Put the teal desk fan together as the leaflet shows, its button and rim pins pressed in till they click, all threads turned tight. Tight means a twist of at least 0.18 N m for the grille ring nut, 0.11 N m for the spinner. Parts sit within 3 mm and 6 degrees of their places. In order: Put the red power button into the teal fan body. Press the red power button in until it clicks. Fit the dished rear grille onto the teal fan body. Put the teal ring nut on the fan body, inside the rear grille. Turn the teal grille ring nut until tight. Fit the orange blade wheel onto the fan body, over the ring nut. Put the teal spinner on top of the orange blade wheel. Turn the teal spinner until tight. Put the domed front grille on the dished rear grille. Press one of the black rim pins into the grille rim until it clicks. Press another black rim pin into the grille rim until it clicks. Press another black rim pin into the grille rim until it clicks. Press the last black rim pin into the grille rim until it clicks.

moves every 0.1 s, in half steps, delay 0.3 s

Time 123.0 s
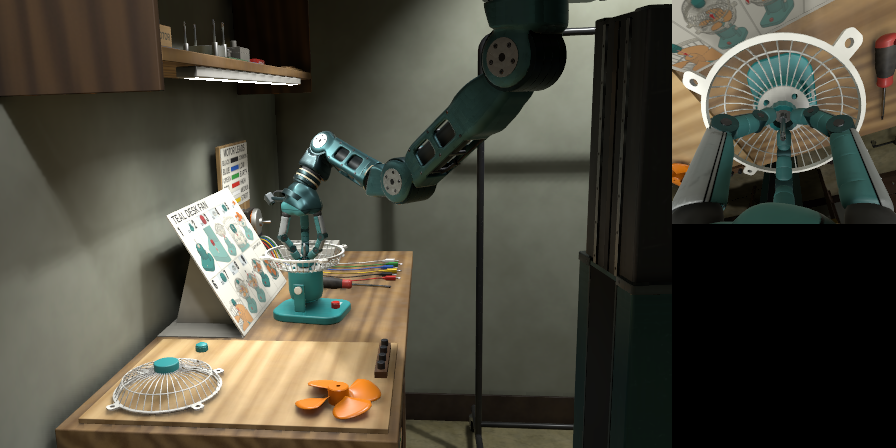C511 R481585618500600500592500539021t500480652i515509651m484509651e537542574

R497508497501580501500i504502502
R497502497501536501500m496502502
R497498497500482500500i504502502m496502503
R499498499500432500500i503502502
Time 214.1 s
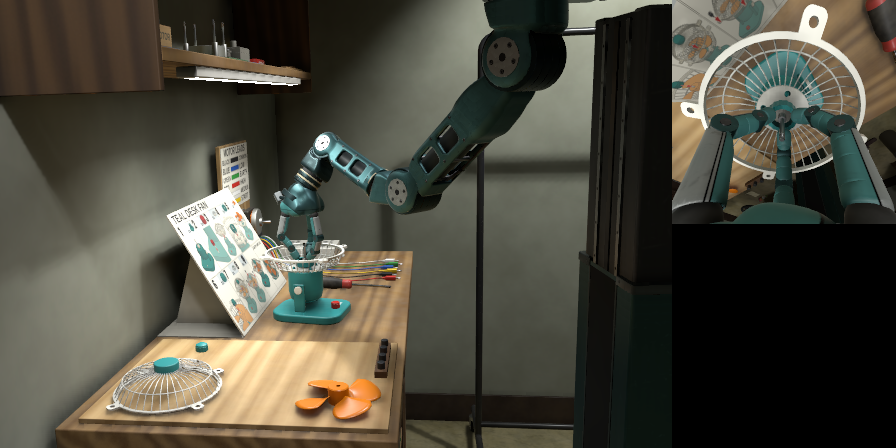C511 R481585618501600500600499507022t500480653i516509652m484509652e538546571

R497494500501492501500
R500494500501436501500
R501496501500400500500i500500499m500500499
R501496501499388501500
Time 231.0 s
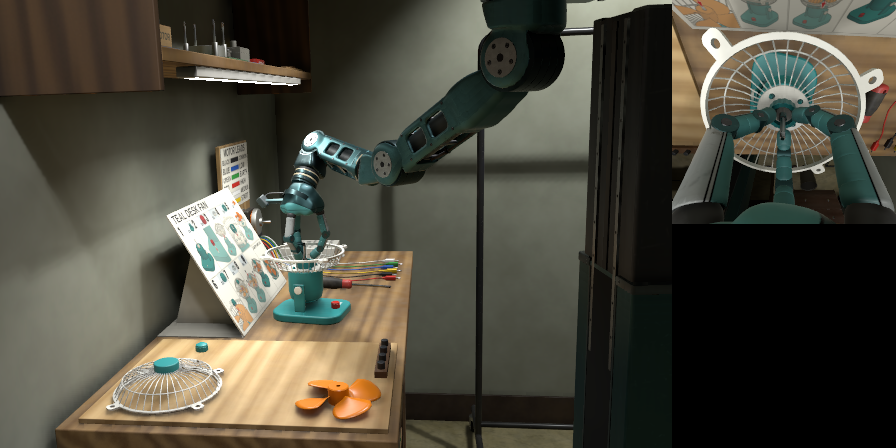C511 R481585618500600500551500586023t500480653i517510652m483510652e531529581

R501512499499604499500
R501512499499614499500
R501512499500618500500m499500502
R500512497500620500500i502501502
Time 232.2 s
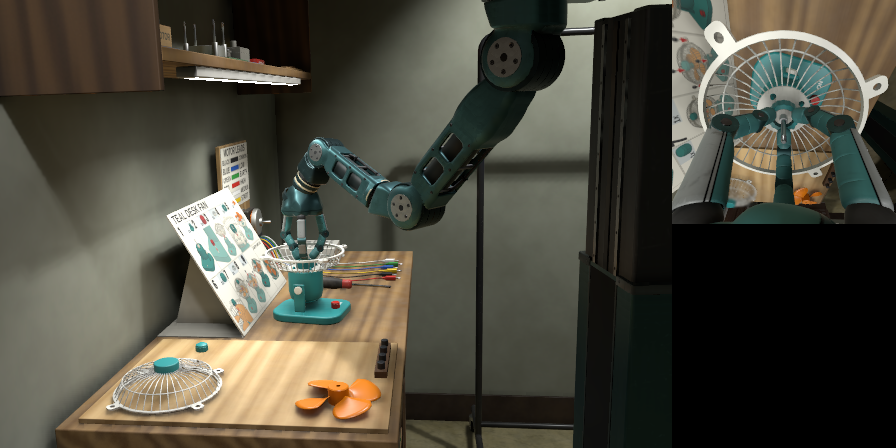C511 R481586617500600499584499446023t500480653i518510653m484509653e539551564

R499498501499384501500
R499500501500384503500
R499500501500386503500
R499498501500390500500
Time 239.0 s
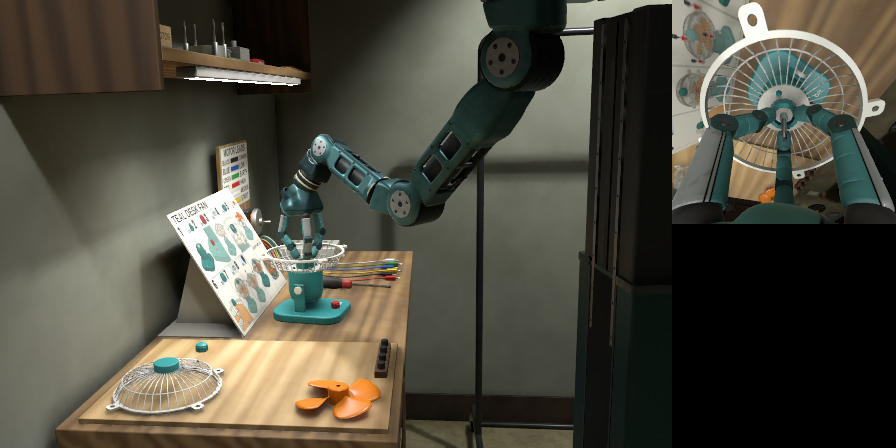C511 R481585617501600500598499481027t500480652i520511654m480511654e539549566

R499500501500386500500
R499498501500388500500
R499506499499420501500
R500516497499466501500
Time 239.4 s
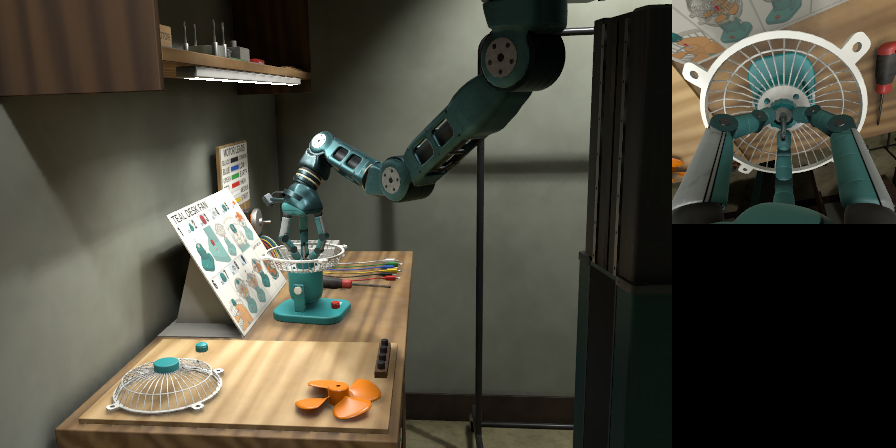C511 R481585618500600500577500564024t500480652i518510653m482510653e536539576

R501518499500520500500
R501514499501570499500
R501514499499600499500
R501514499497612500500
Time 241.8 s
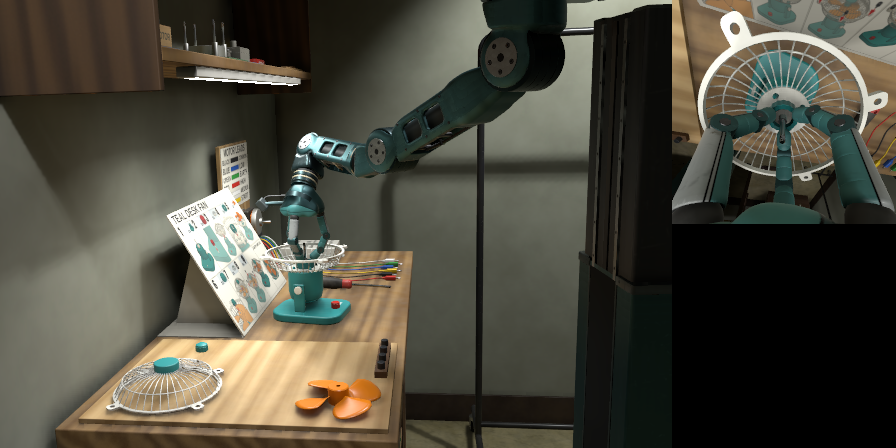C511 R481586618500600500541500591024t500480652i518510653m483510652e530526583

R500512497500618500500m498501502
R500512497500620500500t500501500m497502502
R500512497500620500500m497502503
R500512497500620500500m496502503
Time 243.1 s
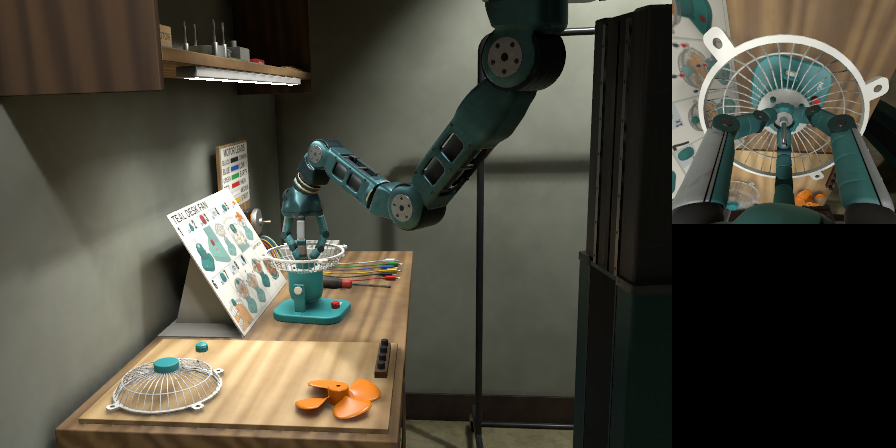C511 R481587618500600500583500445020t500482652i517510652m486508652e539551564

R502500496500466500500t500498500m488507501
R500500500500458500500i501500500m503498499
R499500501500458500500m508495499
R500498500501458501500
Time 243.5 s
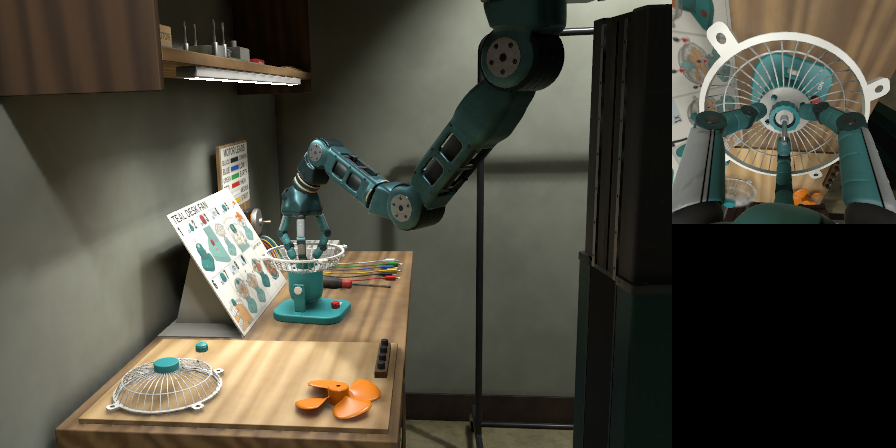C511 R481586618500600500586500450051t500466653i527515652m468519654e539551564

R500500500500462503500
R500508500499478501500m502499500
R500512500
R500510500
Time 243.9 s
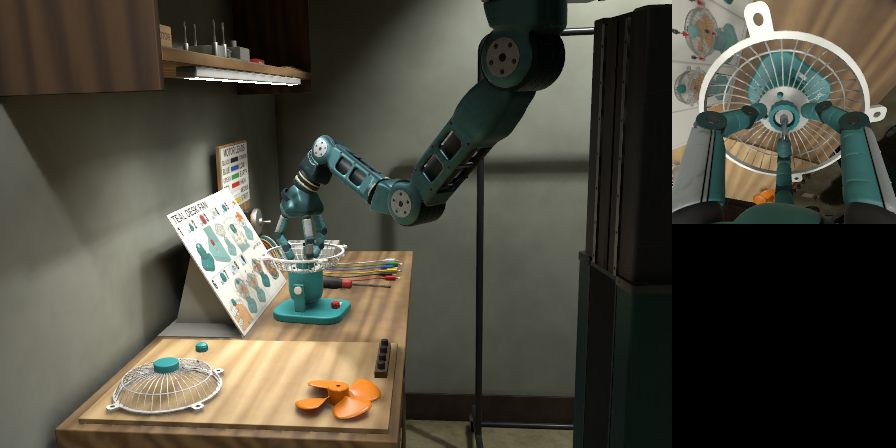C511 R481586618501600500597499476049t500468653i528516652m470517653e539549567

R500508500500500500500
hold
hold
Rt500501500
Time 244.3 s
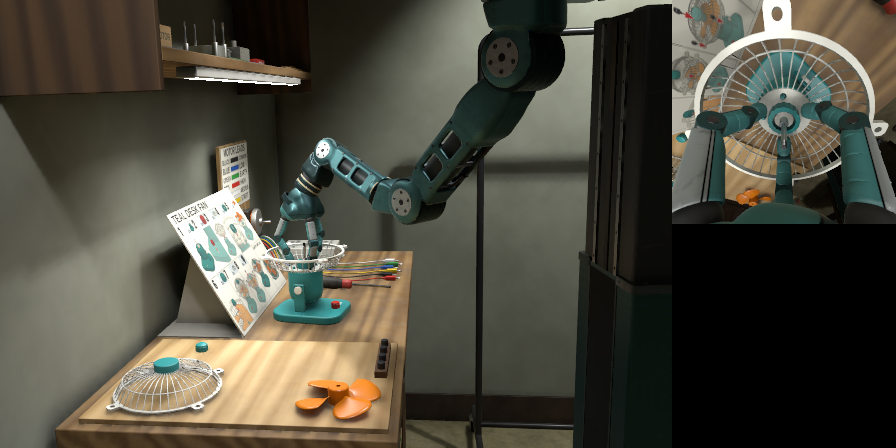C511 R481588618500600500599500489047t500468653i528516652m472516653e540549568

Rt500505500i496498500
R500500500500502500500t500505500
Rt500505500i496498500
Rt500505500i496498500
Rt500501500i496498500
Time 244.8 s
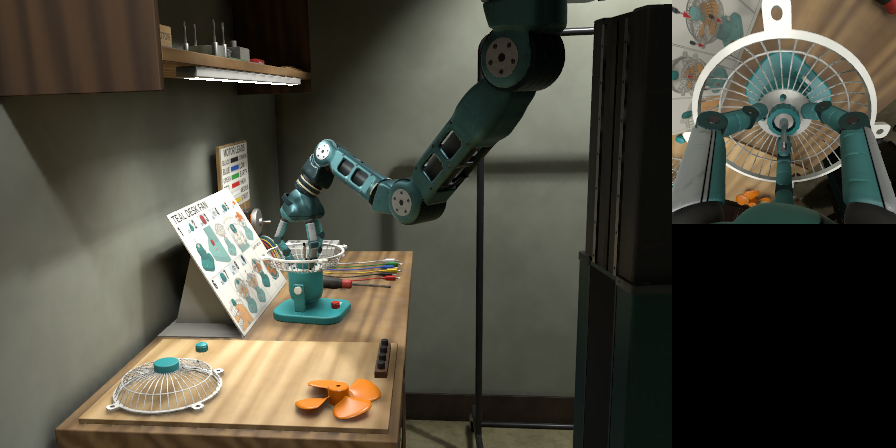C511 R481589618500600500599500490046t500469653i527516652m472516653e540549568

Rt500501500i499500500m501499500
R501502499500502500500t500510496i489494495m513493495
R501506499t500518492i481489490m521488490
R500508500500502500500t500516493i483490491m520488491
R500508500500506500500t500518492i481489490m523487490
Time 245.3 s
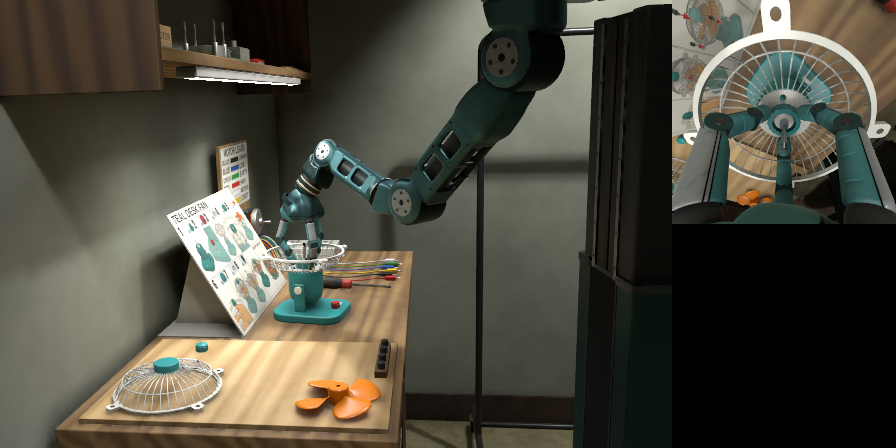C511 R481589618500600500599500489040t500474653i523513653m472516653e540549568

R500508500501522499500t500520491i478488488m525485488
R499508499501540499500t500522489i476486486m528484485
R500506500500552500500t500524488i473484483m525486486
R500506500500552500500
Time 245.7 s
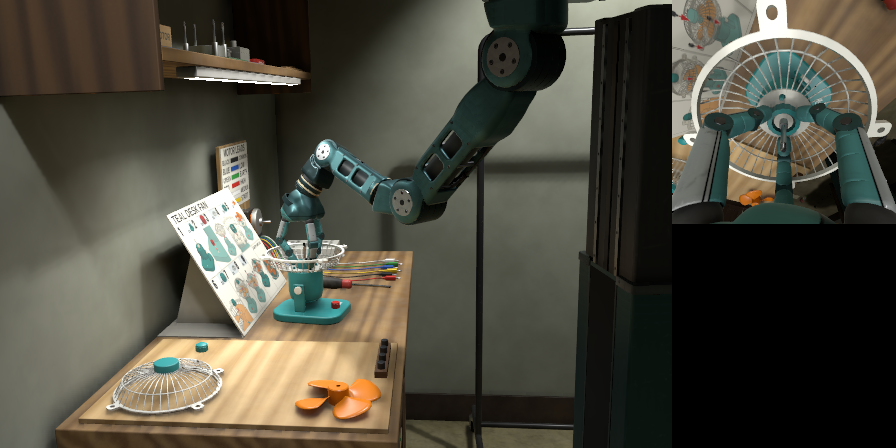C511 R481589618500600499599500486037t500475652i521512651m473516652e540549567

R499506499500534500500
Ri473484484
hold
hold
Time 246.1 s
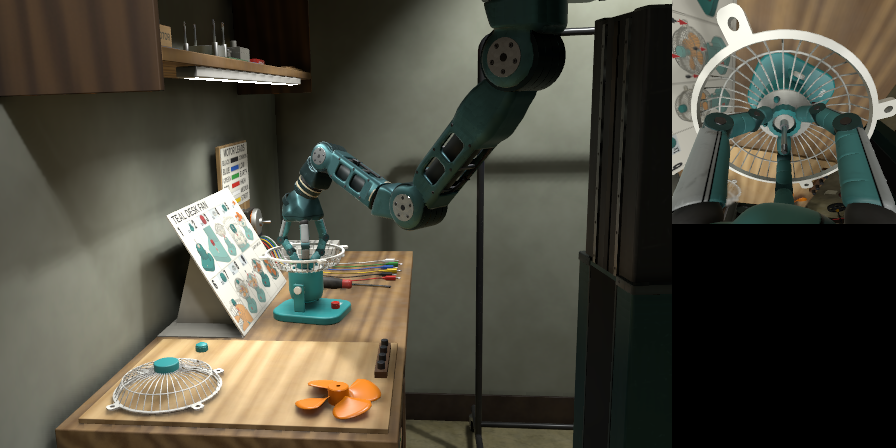C511 R481589618500600499591500459033t500476652i521512651m477513651e539551564

R499498499t500512495i486491493m513492494
R500494497t500501500i499500500m501500500
R499494499t500499500i501500500m499500500
Rt500499500i501500500m499501500
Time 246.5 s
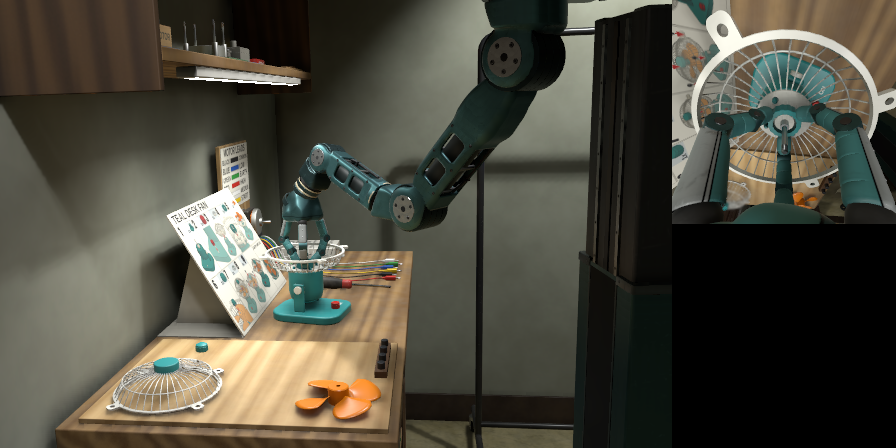C511 R481589618500600500587500451033t500477652i521512651m477513651e539551564

R501496499t500498499i501500499m499501499
Rt500498500i501501500m498501500
Rt500498499i501501499m499501500
Rt500497500i501501500
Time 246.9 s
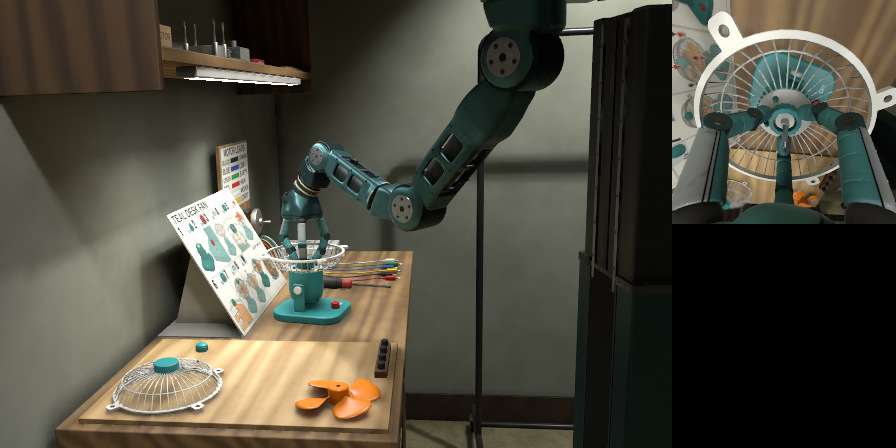C511 R481588618500600499587500450038t500474652i524514652m475514651e539551564

R500498500t500496501i502501501m500500501
R500482500t500497501i502501501m499501501
R500460500i502501501
R500434497t500499500
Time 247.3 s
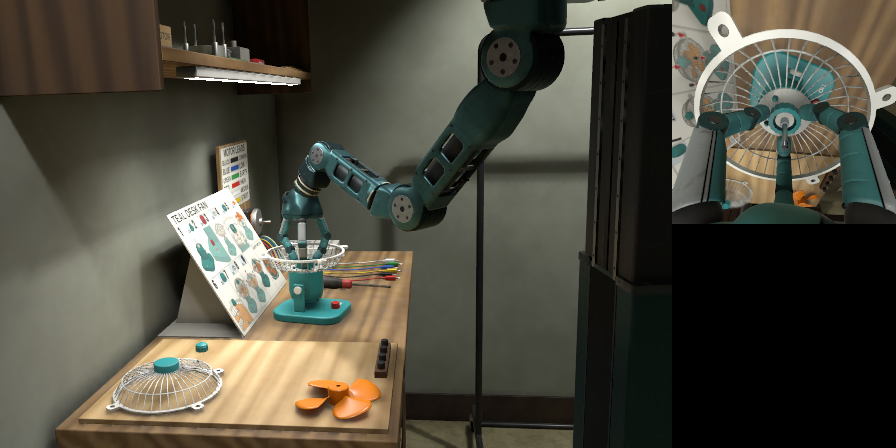C511 R481588618500600499587500450042t500471652i525514651m474515651e539551564

R496418490501496499500
R489434459503484500500
R482462424503470503500
R480492399504458504500
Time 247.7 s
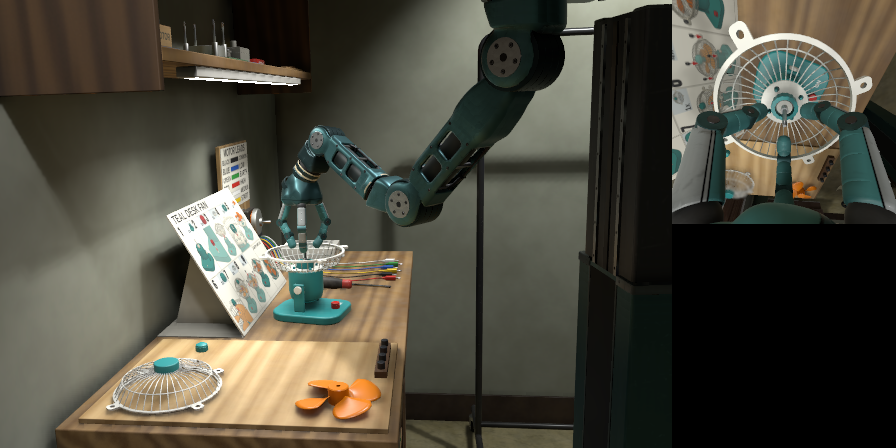C511 R481577617500600500587500450045t500469652i527515653m473515652e538549565

R483510385505452506500
R488520378505450506500
R493522378504448504500
R503522380503446506500
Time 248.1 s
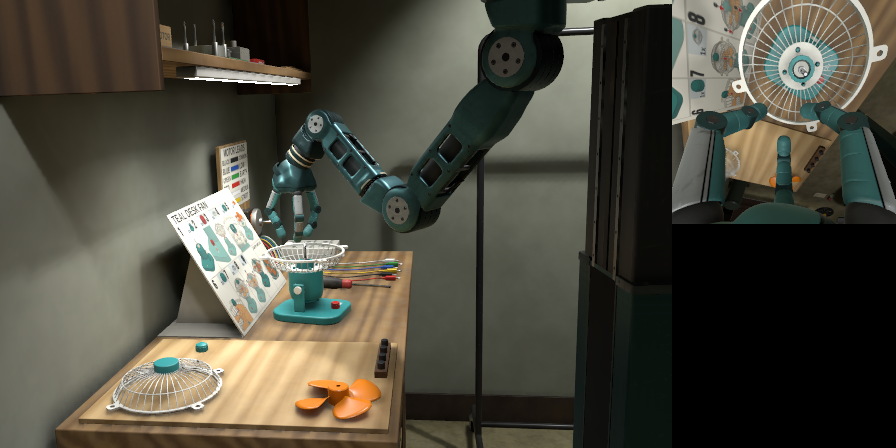C511 R477571600497600503596504473046t500468652i527516653m473515652e536551560

R510522382504446507500
R519522382505446506500
R526522381505444506500
R534522384504442507500
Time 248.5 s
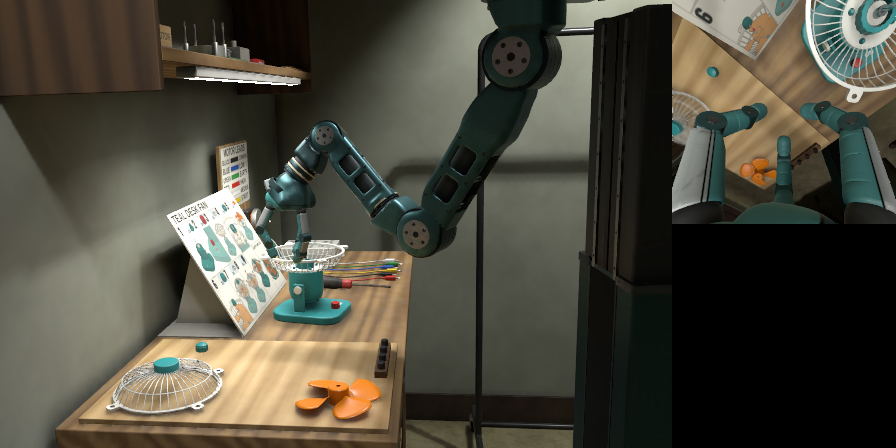C511 R476575573490599505599509513046t500468652i527516653m473515652e541560547

R543524387505442509500
R550524392505440509500
R556524396505438509500
R563526398507436510500
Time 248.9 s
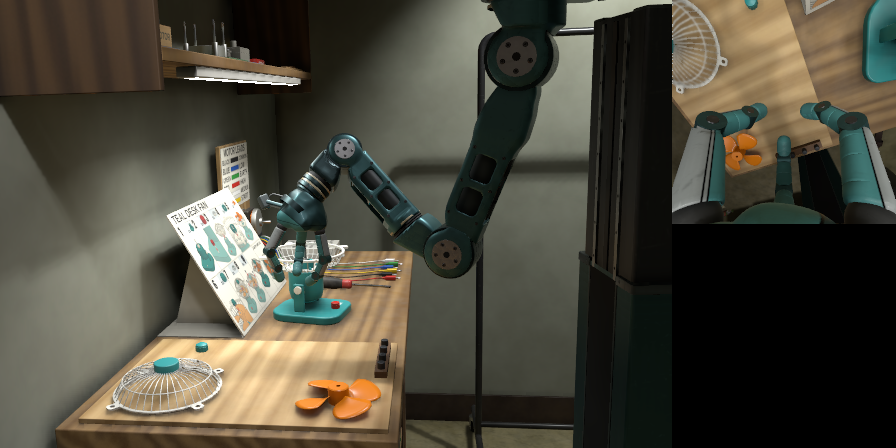C511 R481580547483598505583512554046t500468652i527516653m473515652e552566535

R568528402508432512500
R567528408509430513500
R563528415508432514500
R548526428505440514500
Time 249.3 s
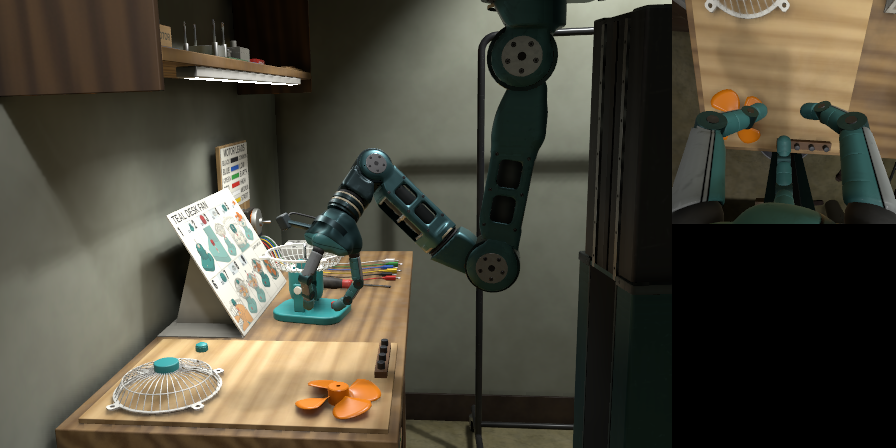C511 R494585524474596501548512587046t500468652i527516653m473515652e567571527

R532520443504452513500
R516514464501468510500
R506508480500482506500
R502506490500490503500
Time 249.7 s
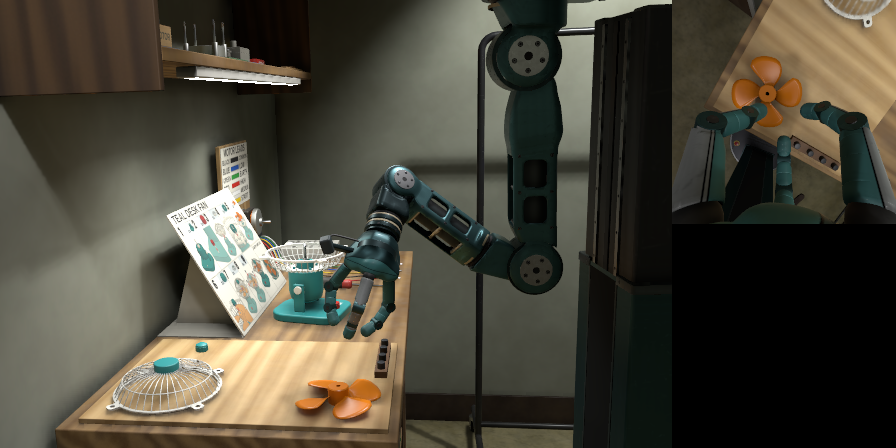C511 R506591506464593492501509600046t500468652i527516653m473515652e583571523

R500504494
R500500497500498500500
hold
R500500500
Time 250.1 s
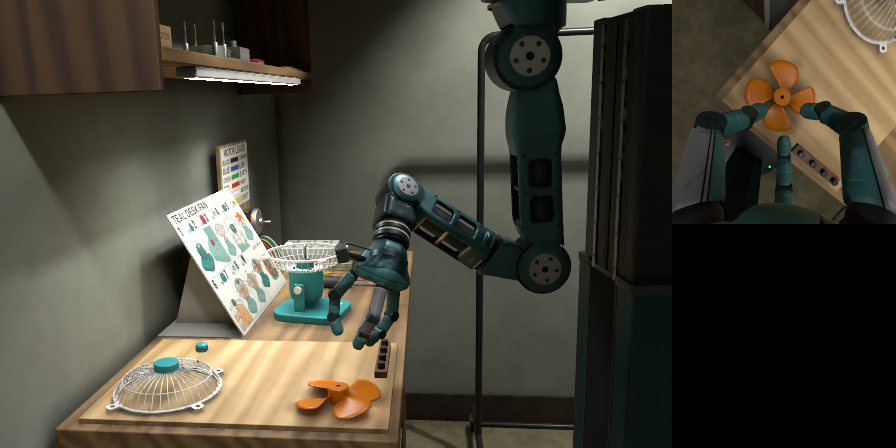C511 R507593501461591488487508599046t500468652i527516653m473515652e586571523

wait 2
R496506498499506493500
R489512497499514484500
R479520492500524476500
R474530489501532466500
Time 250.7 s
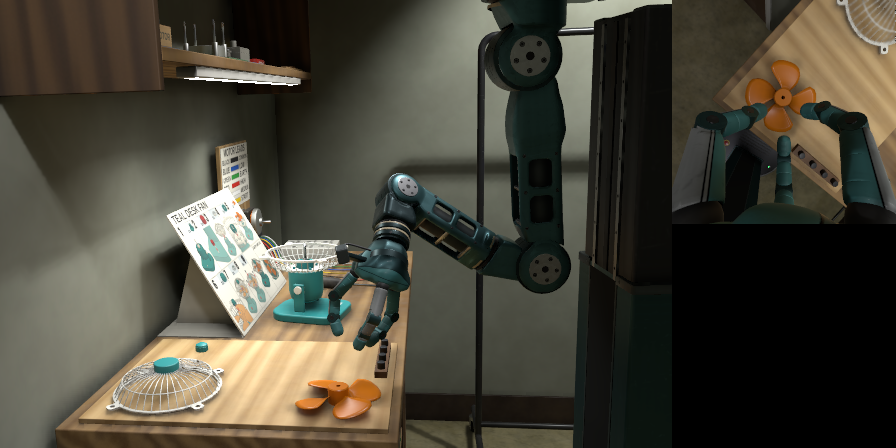C511 R507593501462592488487508599046t500468652i527516653m473515652e586571524

R471534489503538462500
R469538490506540462500
R476546492505532470500
R486552494505520482500
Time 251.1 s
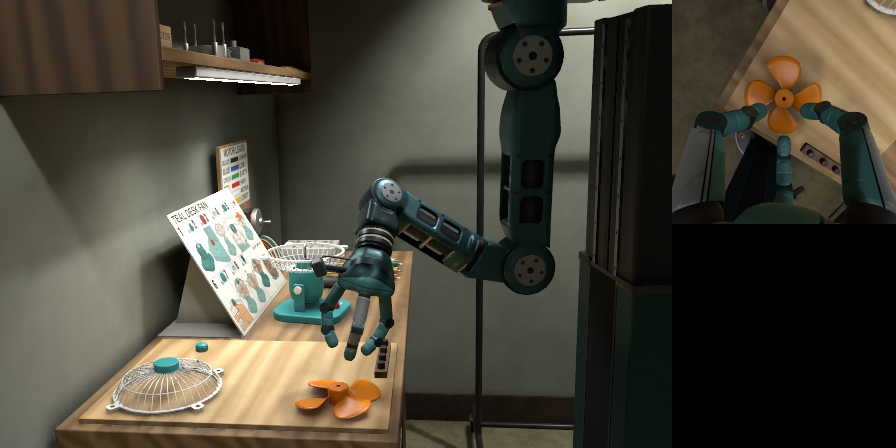C511 R504597500477597493505509599046t500468652i527516653m473515652e577571524

R494542497503510492500
R499524501
R500514500
R500508500
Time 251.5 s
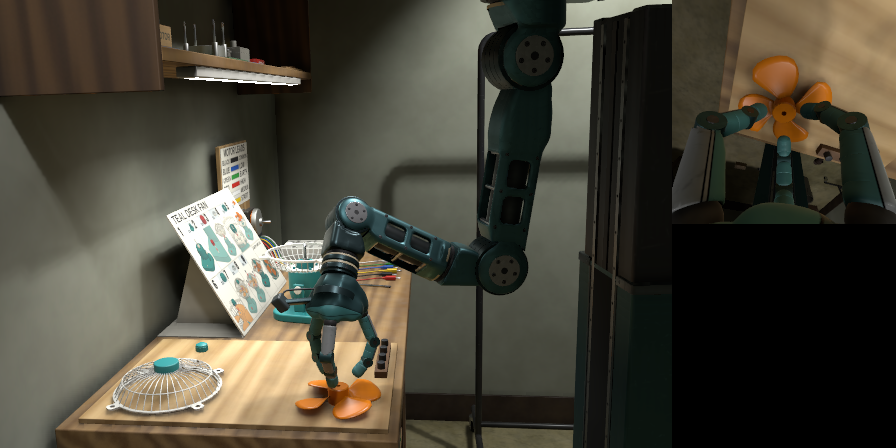C511 R499608498499600500529501596046t500468652i527516653m473515652e567571523

R500504500500500500500
R500502500
hold
hold
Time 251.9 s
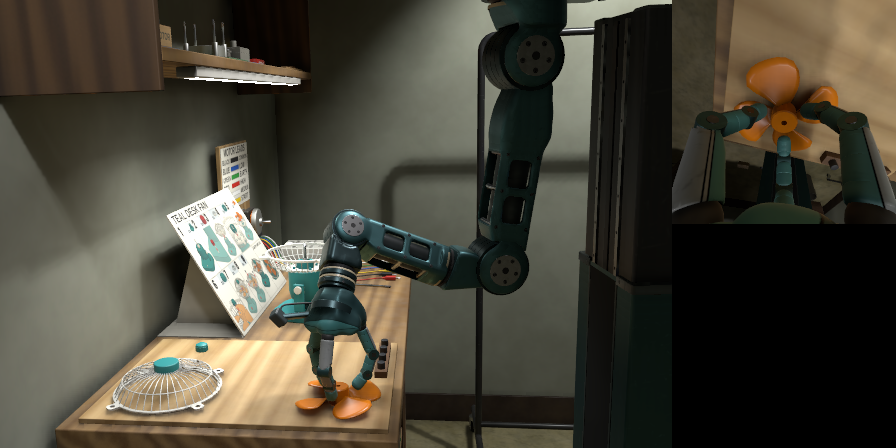C511 R499611498500600500531500595046t500468652i527516653m473515652e568571523

Ri501500500
Rt500505500i495497500m503498501
hold
Rt500505500m504498500
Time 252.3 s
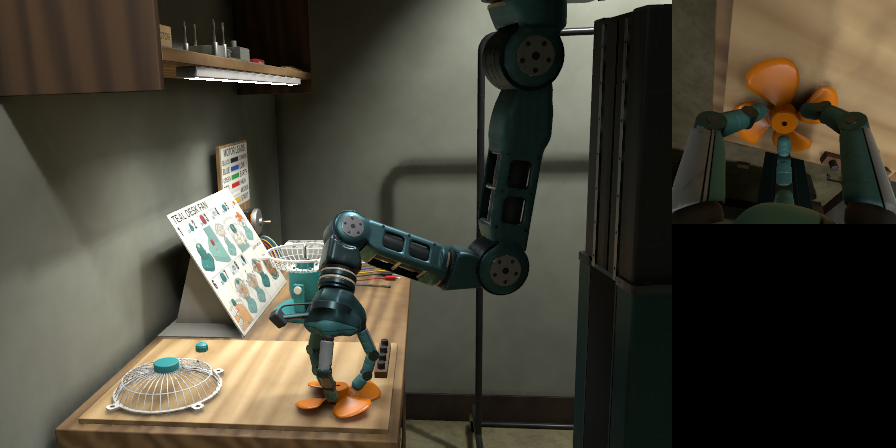C511 R499612498500600500531500595046t500468652i527516653m473515652e568571523

Rt500505500i495497500m505497500
Rt500505500i495497500m505497500
Rt500505500m505497500
Rt500502500i495497500m501499500
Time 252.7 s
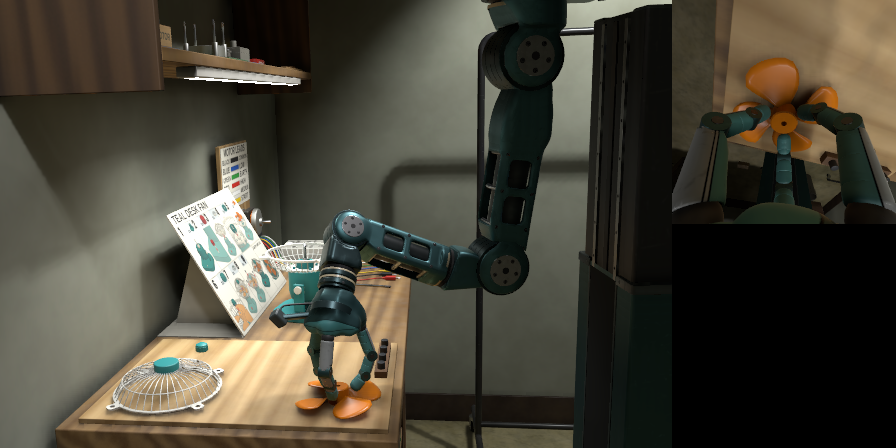C511 R499612498500600500531500595037t500473652i523513653m476514653e568571523

Rt500503499i496498498m505497498
Rt500507497i491495495m510494495
Rt500511495i486492492m515491492
Rt500509496i488493495m513493494
Ri489494495
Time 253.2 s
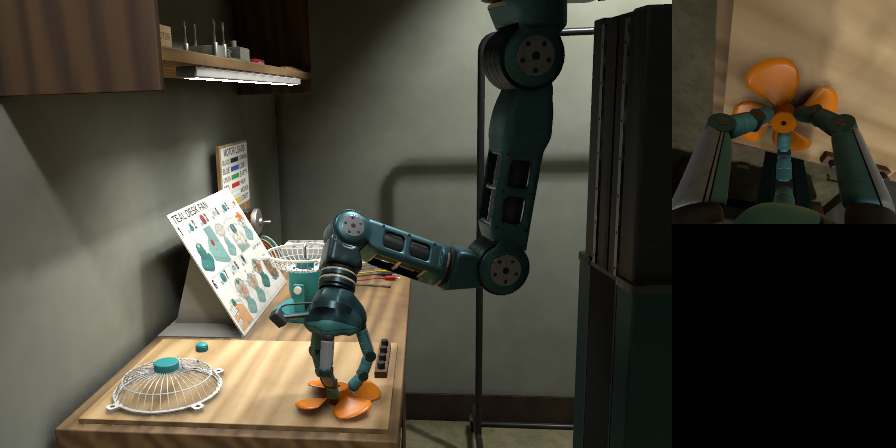C511 R499612498500600500531500595029t500477653i519511653m479512653e568571523

hold
hold
R500502500
hold
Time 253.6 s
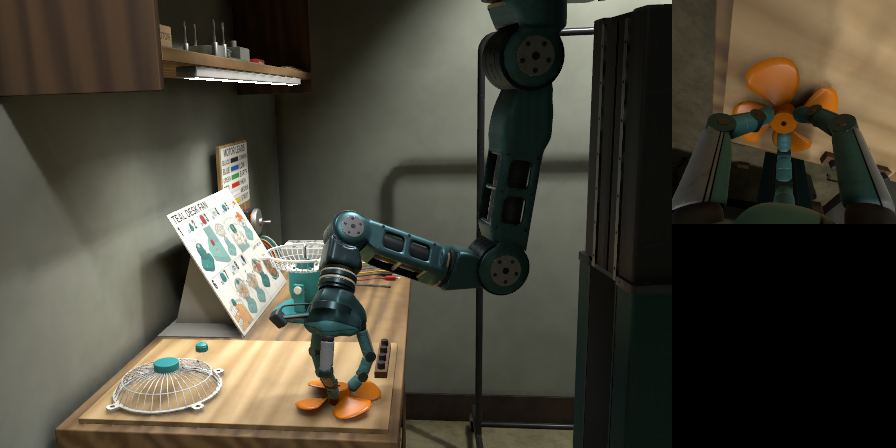C511 R499612498500600500531500595028t500478652i519511652m480511652e568571523

hold
hold
R500484500
R498462504500502500500t500510496i488493494m513492494
R482440519500512500500
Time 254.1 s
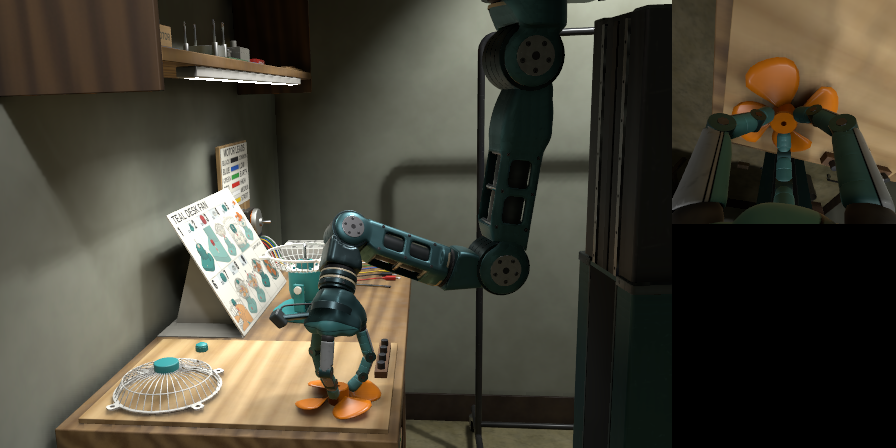C511 R499612498500600500531500595028t500478652i519511652m480511652e568571523

R467428538500522500500
R452434566500534500500
R441444587500542500500
R442448600501546499500
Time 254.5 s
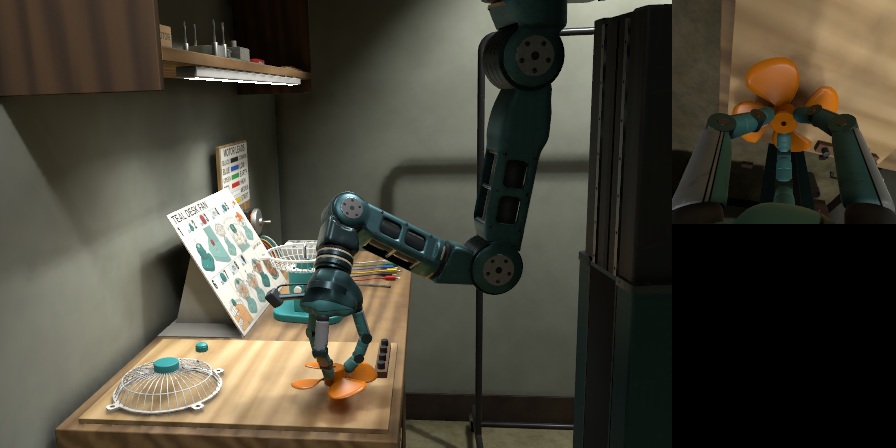C511 R498604500500600500535500594027t500478652i518511652m480511652e565570523

R448450606501548499500
R458450607500546500500
R466450610501544501500
R472452614503544500500
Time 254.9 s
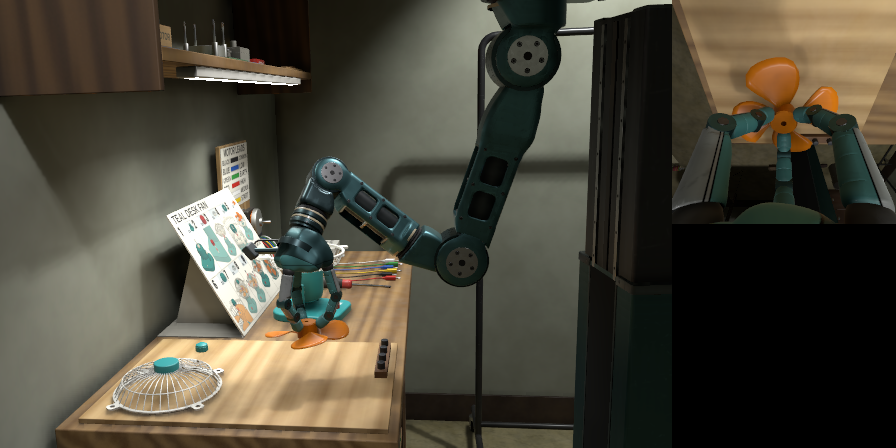C511 R485590521500600500564500577027t500478652i518511652m480511652e553568526

R479454615501544499500
R487454618500542500500
R493456619501540501500
R500460620503536500500
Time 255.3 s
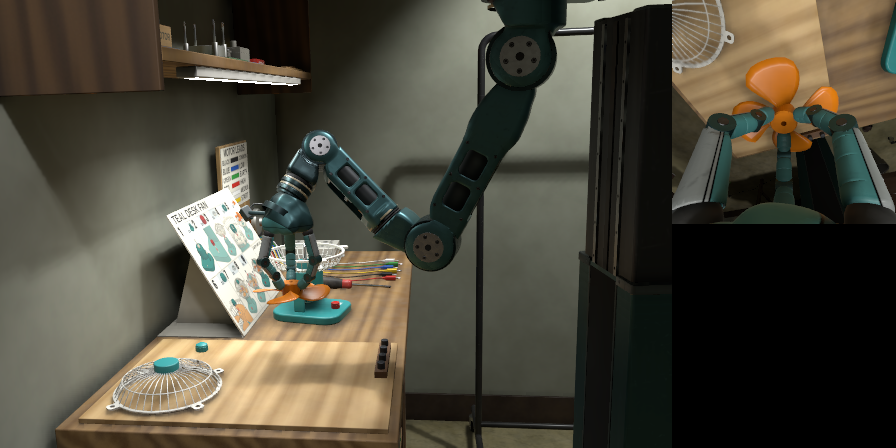C511 R478579546500600500586500550027t500478652i518511652m480511652e543563535

R504464622503532500500
R507472622501526501500
R509478622500520500500
R511486624501512499500
